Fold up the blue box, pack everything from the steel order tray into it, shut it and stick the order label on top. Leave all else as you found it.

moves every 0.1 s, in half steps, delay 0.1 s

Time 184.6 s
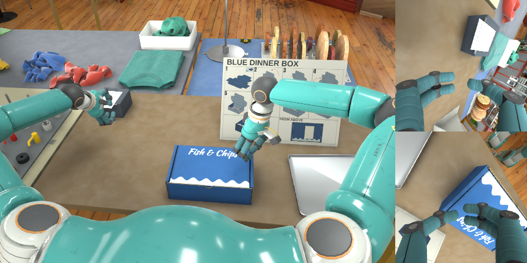C541 R538666421488599502422491438007t500487629i512511631m488512631e601599373 L414666482517571568498431573020t500519630i512482630m488482631e374607376

R542494531487530512500 L421508532525494511500
R533496523489524509500 L446524543525494511500
R515500510 L483544559526494510500
L502544552520494507500
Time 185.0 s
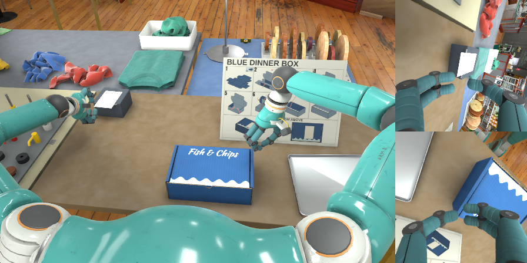C541 R546665427479598496412479458008t500487629i512512631m488512631e604601372 L398668490509558581501419558020t500519630i512482630m488482631e372612374

L505524525510496504500
hold
hold
hold
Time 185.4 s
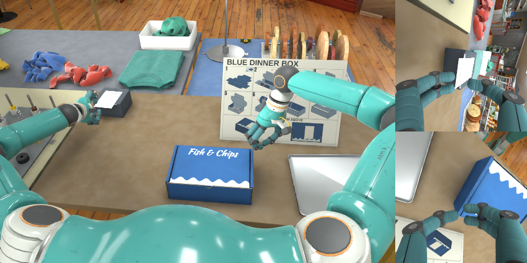C541 R546665428479598496412479458008t500487629i512512631m488512631e604601372 L398673497505550586503413550020t500519630i512482630m488482631e375621378

hold
hold
hold
L502500501
hold
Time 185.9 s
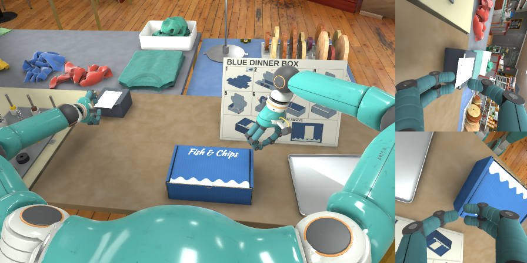C541 R546665428479598496412479458008t500487629i512512631m488512631e604601372 L398674497505550586503414550020t500519630i512482630m488482631e375621378

R499502502
hold
L500504503t500499500m500501500
L504522522500498500500t500497499i500502500m500502499
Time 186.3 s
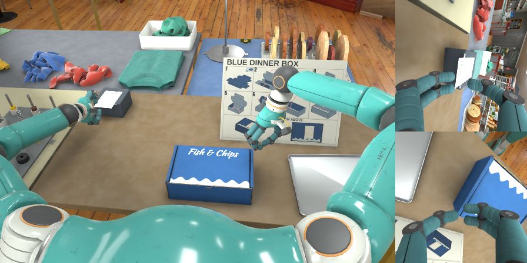C541 R546665428479598496412479458008t500487629i512512631m488512631e603601372 L398674497505550586503414550020t500519630i512482630m488482631e376621378

L510542540500496500500t500498500m500502500
R502500501 L510540546t500497499i500502499m500502499
L507522541t500495497i500504498m500504498
L503510530t500501500i500501500m500501500
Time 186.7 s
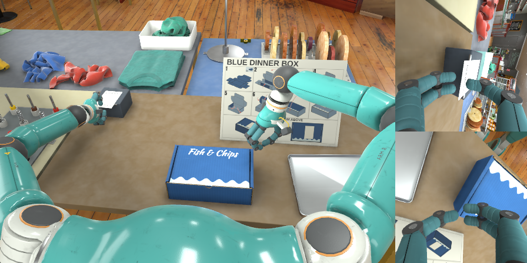C541 R546665428479598496412479458008t500487629i512512631m488512631e603601372 L400681505504550586502414550015t500516629i512484630m488484630e384626384

L503506521t500502501i500500501m500499501
L502502513
hold
hold
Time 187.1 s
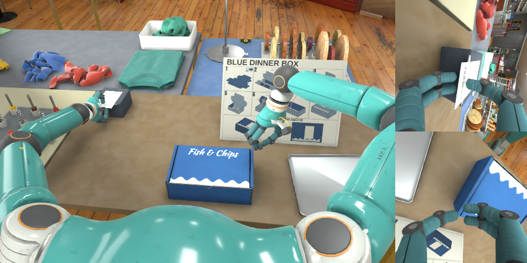C541 R546665428479598496412479458008t500487629i512512631m488512631e603601372 L400682509504550586502414550015t500517629i512484630m488484631e390626389

hold
hold
L498500499
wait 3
Lt500495500i500505500m500505500
hold
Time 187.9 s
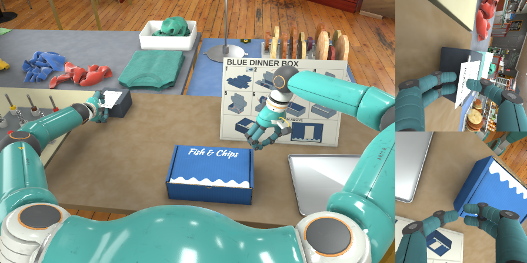C541 R546665428479598496412479458008t500487629i512512631m488512631e603601372 L400682509504550586502414550016t500517629i512484630m488484631e390626389

Li500505500m500505500
Lt500497500i500505500m500505500
Lt500502500i500505500m500505500
Li500505500m500505500
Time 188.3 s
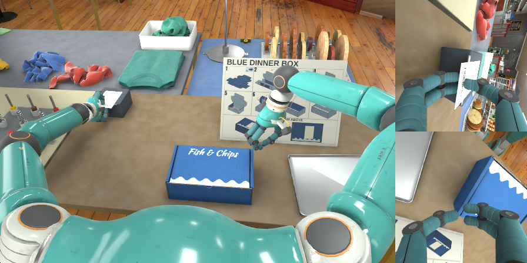C541 R546665428479598496412479458008t500487629i512512631m488512631e603601372 L400682509504550586502414550006t500512629i512490631m488490631e390626389

Lt500501500i500501500m500501500
Lt500497499i500500499m500501499
Lt500496500i500502500m500503500
Lt500495500m500503500
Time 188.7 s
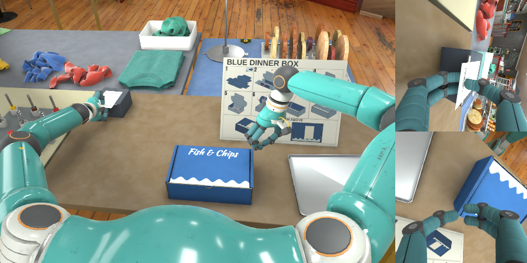C541 R546665428479598496412479458008t500487629i512512631m488512631e603601372 L400682509503550586502414550003t500513629i512493630m488493631e390626389

Lt500499499i500501499m500502499
hold
hold
L500486497
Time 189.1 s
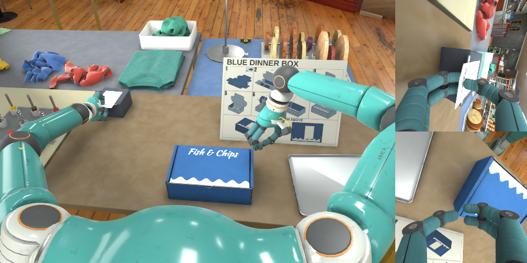C541 R546665428479598496412479458008t500487629i512512631m488512631e603601372 L400682509503550586502414550002t500513629i512494630m488494631e390626389

L500466494
L498434485496500502500t500498500i500501500
L500410476490500502500
L515416465489500501500
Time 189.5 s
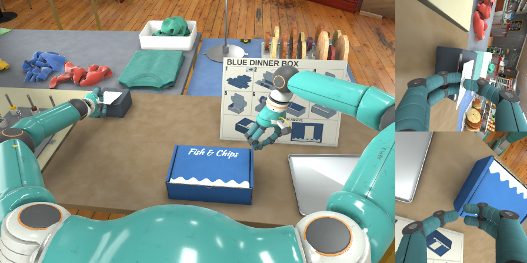C541 R546665428479598496412479458008t500487629i512512631m488512631e603601372 L400675508503551586502414551000t500511628i512494630m488495630e387620387

L537442458489500501500m500501500
L559468451492498501500i500501500
L578486444494498500500
L587496440494498500500t500499500
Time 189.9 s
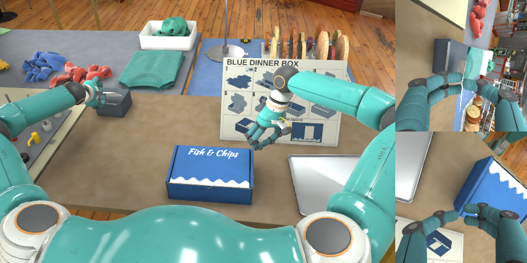C541 R546665428479598496412479458008t500487629i512512631m488512631e603601372 L407661498502558582502418558000t500511629i512495630m488495630e380608382

L585496439494498500500
L588496439493498502500
L587498440493498502500i500501500
L587496440493498499500
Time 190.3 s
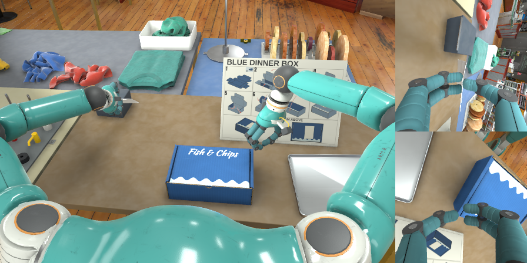C541 R546665428479598496412479458008t500487629i512512631m488512631e603601372 L426660485500561580502420561000t500510629i512495630m488495630e380607382

L587496440493496499500e525490519
L587498440493496502500m500501500e536488526
L587498440493498502500
L585496439494498500500
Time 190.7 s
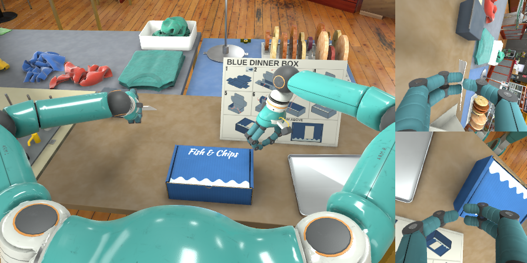C541 R546665428479598496412479458008t500487629i512512631m488512631e603601372 L445659472497564577501423564000t500510629i512495630m488495630e385605386

L585498439494498500500
L587496440492498501500
L587496440492496501500t500498499
L585498439494496500500
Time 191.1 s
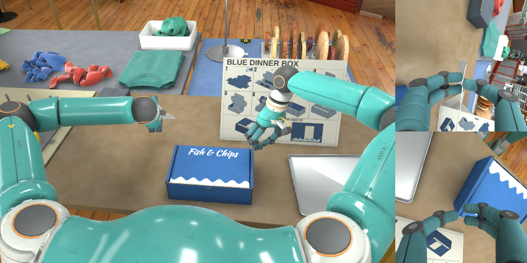C541 R546665428479598496412479458008t500487629i512512631m488512631e603601372 L464658458496567574500426567000t500510629i512495630m488495631e396605393

L585498439494498500500
L587496440493498502500
L587494440493496502500
L587496440494496500500
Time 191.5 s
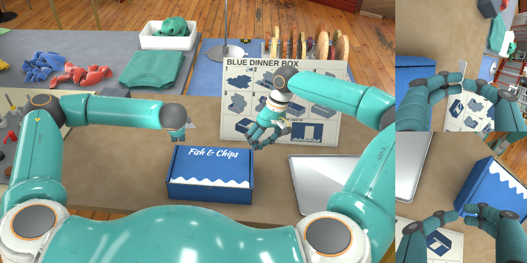C541 R546665428479598496412479458008t500487629i512512631m488512631e603601372 L483657444494570571499429570000t500510629i512495630m488495631e413605399

L584498440494498500500
L572508438494498500500
L558520436494498500500e570506502
Re499494502 L531544434494498500500
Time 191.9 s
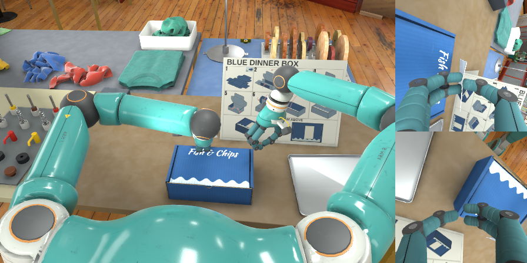C541 R546665428479598496412479458008t500487629i512512631m488512631e603601372 L501657431492573568497432573000t500510629i512495630m488495631e432606402

L507560434e527522500
L496554449497500500500e517506499
L496540465e511504499
L497534476e507514501
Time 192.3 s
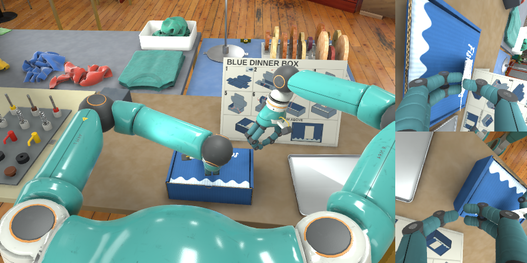C541 R546665428479598496412479458008t500487629i512512631m488512631e603600372 L505667418491575566497434575000t500510629i512495630m488495631e440609402

L497528482
L499518489
hold
L500500500
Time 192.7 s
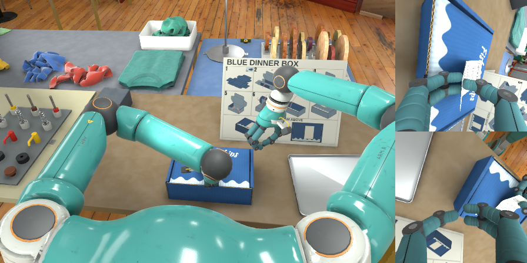C541 R546665428479598496412479458008t500487629i512512631m488512631e603600372 L505673413491575566497434575000t500510629i512495630m488495631e442612402

hold
R493502502498500499500 Lt500499500m500501499
R462512510498500493500 Lt500499500
R428520519496500486500 Lt500501500i500499500m500499500
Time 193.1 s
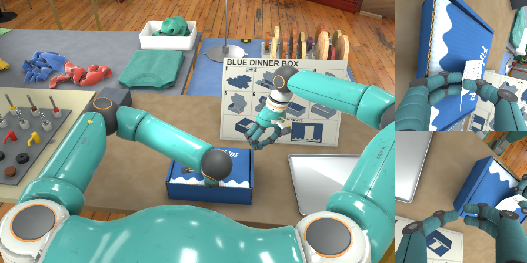C541 R546665428479598495412479458008t500487629i512512631m488512631e603600372 L505673413491575565497434575000t500510629i512495630m488495631e442612402

R409524522496498483500 Lt500502500i500498500m500497500
R406524519496498483500e405504555 Lt500504500i500496500m500496500
R410524509500500484500e409500543 Lt500505500i500495500m500495500
R412522498502500486500e416502533 Li500493500m500491500
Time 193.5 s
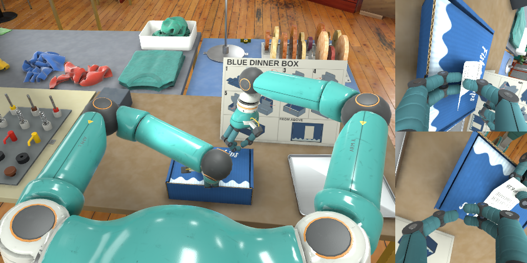C541 R528670432490599492410487458008t500487629i512512631m488512631e585602384 L504673413491575565497434575002t500512629i512493630m488493630e442612402

R426522491502498489500 Lt500502500i500494500m500491500
R448524489504498493500 Lm500492500
R473520492503500497500 Li500498500m500494500
R490518494
